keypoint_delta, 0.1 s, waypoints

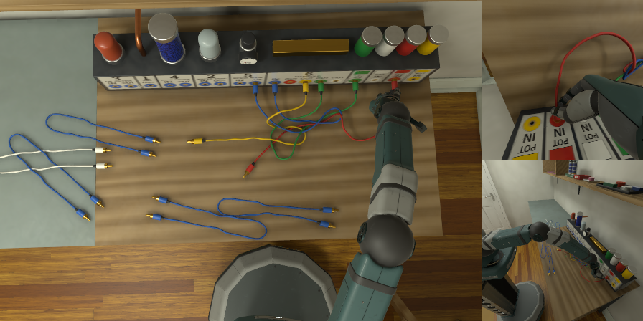R 443 1224 362, 56 42 72, -47 87 -15, 0, tips 22 42 124, 19 58 126, 6 44 65. Base. Camera 1276, 1 99 13, 100 -1 0

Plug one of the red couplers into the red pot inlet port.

R499502496504492503500500502t494494499i498499498m500499505 B500500501
